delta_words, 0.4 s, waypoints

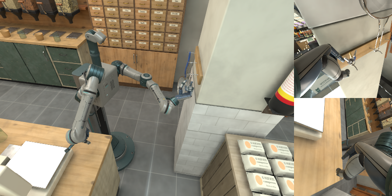R -364 891 557, 31 94 15, -65 10 76, 17, tips 15 22 122, 15 72 123, 6 37 87, -8 32 78, -18 32 70. L 281 636 830, 22 -85 48, -96 -27 -4, 13, tips 15 -25 122, 15 -70 123, 7 -37 87, -9 -31 78, -18 -32 70. Camera 1897, 1 68 73, 100 -2 0

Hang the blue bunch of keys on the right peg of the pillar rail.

R down 1 open 1t500500500i500500500m500500499r500500500l500500500 L left 17 down 52 near 26 tipaway 0 open 1t500501500i500500500m500500500r500500499l500500501
